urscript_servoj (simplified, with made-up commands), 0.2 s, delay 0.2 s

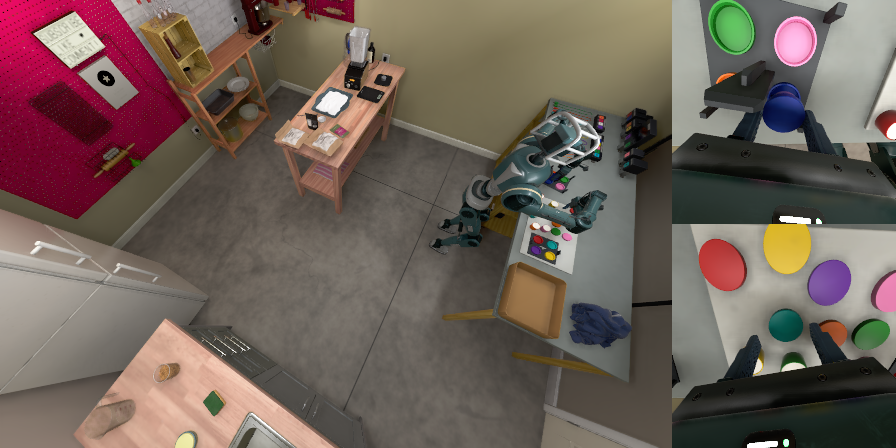R joints 87 2 -96 75 -92 83 -121, 465 60 60, 1 1 -100, 26 -97 0, 69. L joints 112 78 -124 123 87 -77 30, 354 337 68, 0 0 -100, -25 -97 0, 54. Torso joints 397. Base. Camera -513 -1286 1476, -23 35 -91, 87 48 -4
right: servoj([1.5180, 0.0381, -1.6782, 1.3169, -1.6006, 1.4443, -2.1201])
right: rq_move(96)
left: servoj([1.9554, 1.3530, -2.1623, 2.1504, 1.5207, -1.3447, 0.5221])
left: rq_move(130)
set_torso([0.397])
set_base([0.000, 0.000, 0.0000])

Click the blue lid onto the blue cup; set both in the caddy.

right: servoj([1.4753, 0.0376, -1.7078, 1.3047, -1.6322, 1.4025, -2.2102])
left: servoj([1.8943, 1.3350, -2.1826, 2.1330, 1.4729, -1.2776, 0.5328])
left: rq_move(153)
